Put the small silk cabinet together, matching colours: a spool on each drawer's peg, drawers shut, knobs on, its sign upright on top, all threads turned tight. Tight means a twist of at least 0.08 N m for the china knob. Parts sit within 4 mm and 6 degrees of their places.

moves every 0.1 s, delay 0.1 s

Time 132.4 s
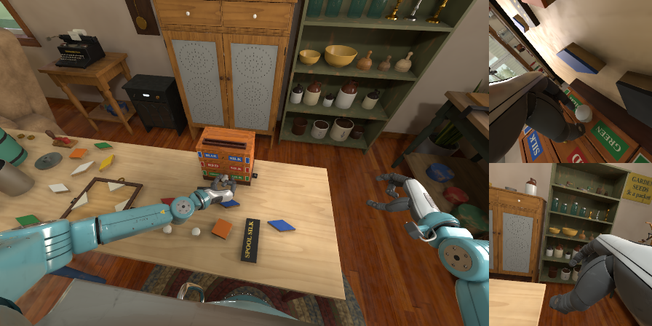C550 R591611320465574557548462579041t515508624i515585625m506543574e588604203 L478645355511520597405474516015t513474624i515430625m507457574e399592275

L497511501
L495514501i501504499
L491513502t501501500i501505499
L489511502i501507499
L504507500i501507499
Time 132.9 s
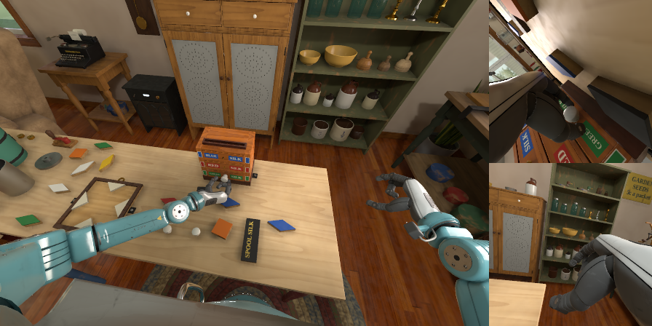C550 R591611320466574557548462579041t515508624i515585625m506543574e588604203 L475650355511520597405474516019t515475624i515427625m507457574e401594273

L523504497i500507499e520517490
L524500496i500504500
L511494498i499499500e506507493
L504488500i500497501e496497502
L505486500e493491510
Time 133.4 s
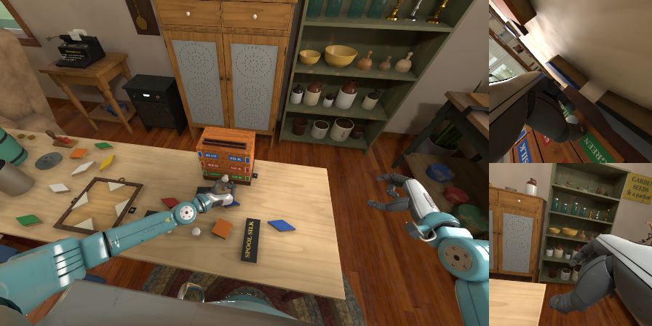C550 R591611320466574557548462579041t515508624i515585625m506543574e588604203 L481651354511520597405474516018t517478625i515433625m507457574e405599270

L509487499t497497500e494489514
L511489498t496494499e497491514
L497492500t496492499e492492505
L476495504t498492499
L475501504t500497500
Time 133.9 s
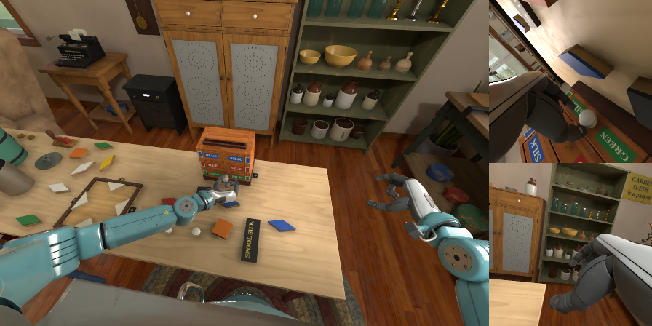C550 R591611320466574557548462579041t515508624i515585625m506543574e588604203 L481645354511520597405474516017t514475624i516431626m507457574e401594273

L490507502t502501500
L503508502501501499500
L498511502500500500500i500504499e530532460
L488515500i500503499
L484515500i500503499
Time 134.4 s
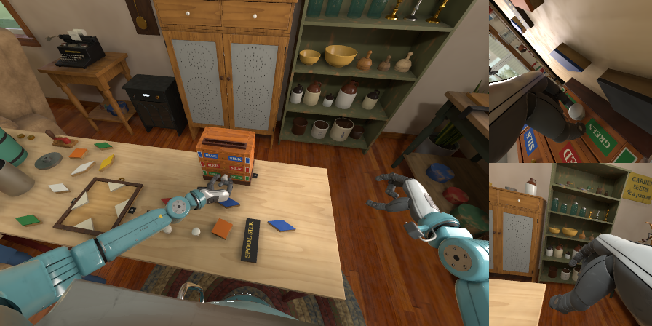C550 R591611320465574557548462579041t515508624i515585625m506543574e588604203 L477649355512520597405475517018t515475624i515428626m507457574e410605258

L502508501i501505499
L523504498i501506499
L527497496i500502500e509502504
L513491498i500499500e511505493
L503488499e511506488
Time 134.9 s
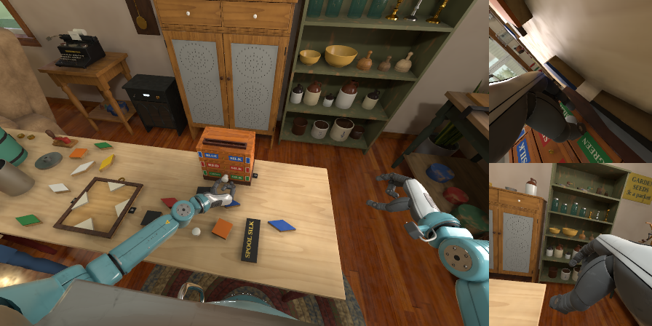C550 R591611320466574557548462579041t515508624i515585625m506543574e588604203 L482651354511520597405474516019t517478625i515432625m507457574e416608256

L503487499500500500500t497497500e509504490
L508488499t496496499e510504492
L511489499t495494499e513505493
L502493500t495491499e503502496
L489498501t497490499e488497502
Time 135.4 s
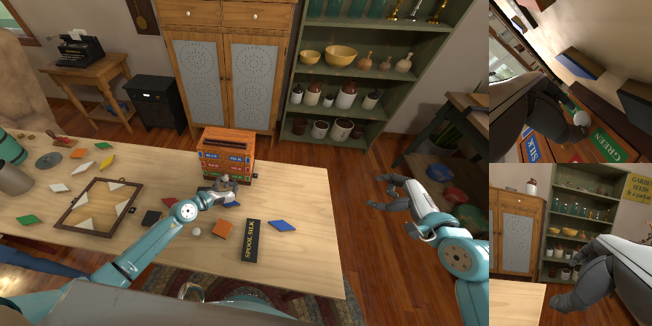C550 R591611320466574557548462579041t515508624i515585625m506543574e588604203 L484646354511520597405475516020t514479625i516431625m507457574e421610252

L485503502500500497500t500495499e480493509
L490509502499500492500t502500500e489495507
L495510501498500493500t502503500e499499503
L499504501499500496500e502501500
Le501500500
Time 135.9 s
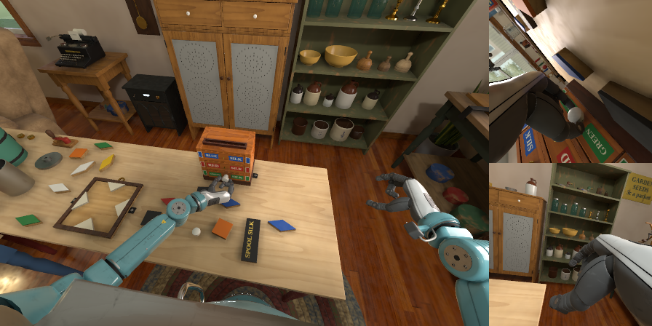C550 R591611320466574557548462579041t515508624i515585625m506543574e588604203 L479649354513521597403482517016t514474624i516431625m507457574e416608254

hold
hold
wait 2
Lt500497500i499501500
Lt500496500i499503500
hold
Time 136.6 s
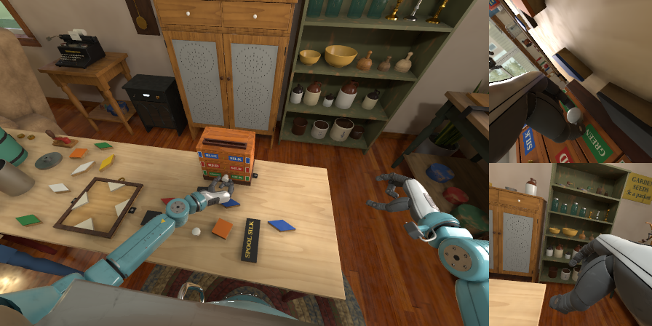C550 R591611320466574557548462579041t515508624i515585625m506543574e588604203 L479649355513521597403483517014t515473624i515432625m507457574e416608254

Lt500496500i500503500
Li500498500
Lt501497499i501504499
Lt501489497i502513497m500500498
Lt502481494i503521494m500500497
L500500500500500501500t502479493i503521493m500500497
L500500500501500504500t502478492i503521493m500500497
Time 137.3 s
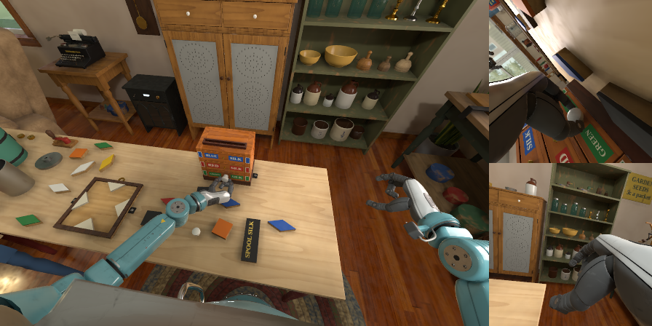C550 R591611320466574557548462579041t515508624i515585625m506543574e588604203 L479649355513521597403482517010t515470624i515435625m507457571e416608255

L501500500502500507500m500500497e486493511
L501499500502500509500m500500497e492496507
L501499500502500509500m500500497e505503496
L501499500502500510500
L501500500503500515500m500500497
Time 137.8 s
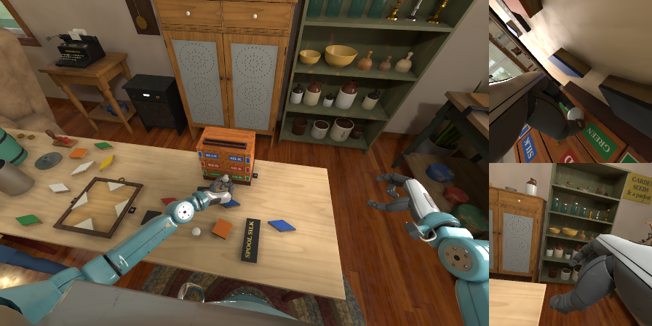C550 R591611320466574557548462579041t515508624i515585625m506543574e588604203 L480648354510519598407467516009t517470624i515435625m507456567e416608255

L501500501503499520500
L500501501502499514500
L499501501501499506500t498479493m500499498
hold
hold
